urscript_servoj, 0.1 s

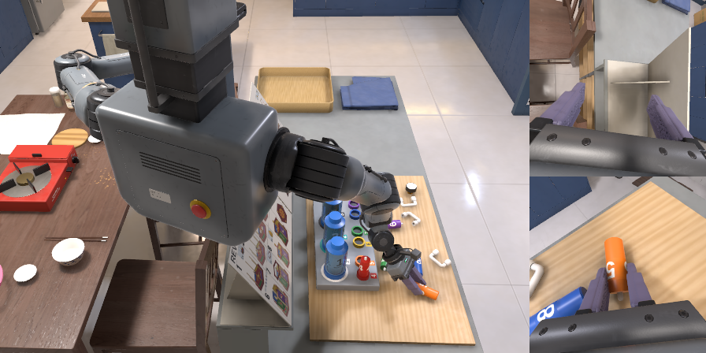R joints 49 19 -122 32 -61 -26 41, 400 -486 33, -8 -70 -71, -99 11 1, 29. L joints 76 63 -86 96 -48 -12 -46, 609 327 389, 52 -22 -83, 19 -91 36, 94. Torso joints 666. Base. Camera -638 -470 1304, 68 34 -65, 43 -90 -2
servoj([0.8539, 0.3257, -2.1302, 0.5612, -1.0571, -0.4619, 0.7165]) # right
rq_move(177) # right
servoj([1.3234, 1.0944, -1.4973, 1.6805, -0.8335, -0.2077, -0.8001]) # left
rq_move(0) # left
set_torso([0.666])
set_base([0.000, 0.000, 0.0000])

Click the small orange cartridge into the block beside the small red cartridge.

servoj([0.8761, 0.3519, -2.1283, 0.6194, -1.0758, -0.4794, 0.7385]) # right
rq_move(255) # right
servoj([1.3230, 1.0933, -1.4974, 1.6800, -0.8327, -0.2081, -0.7998]) # left
